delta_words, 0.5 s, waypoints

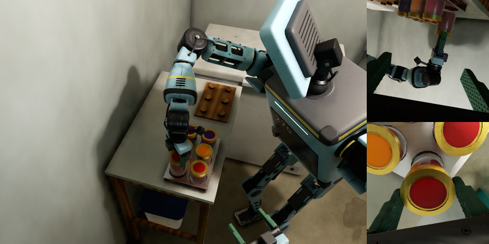R -14 914 643, -1 100 0, 46 1 -89, 69. L 203 861 365, -44 20 88, -89 0 -45, 100. Base. Camera 1054, 1 74 67, 100 -1 0

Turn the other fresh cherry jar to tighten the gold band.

R left 1 down 42 away 1 close 11 L right 0 B500500500
